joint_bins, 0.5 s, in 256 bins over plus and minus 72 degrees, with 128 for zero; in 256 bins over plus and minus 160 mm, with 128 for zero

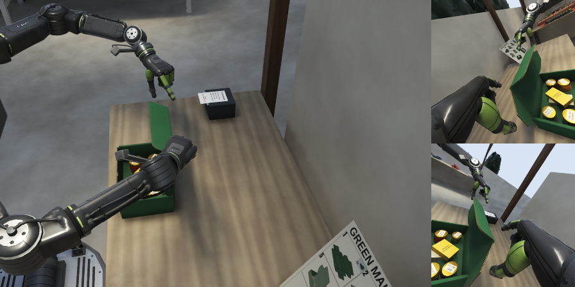R joints 78 48 -78 79 129 -45 -45, 583 -145 256, 8 43 -90, 50 76 41, 56, tips 15 0 124, 27 102 125, 5 41 64, -10 38 59, -21 38 55. L joints 90 53 -96 82 134 -40 -45, 576 185 246, 8 -35 -93, -57 75 -33, 59, tips 15 0 124, 17 -108 123, 5 -40 64, -9 -38 59, -21 -38 55. Torso joints 447. Base. Camera 529 -906 989, 16 73 -67, 98 -20 1

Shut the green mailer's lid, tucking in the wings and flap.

112 111 140 96 146 103 96 150 128 128 128 128 128 128 128 128 128 128 128 128 128 128 128 101 101 160 79 145 85 87 156 128 128 128 128 128 128 128 128 128 128 128 128 128 128 128 128 128 128 128
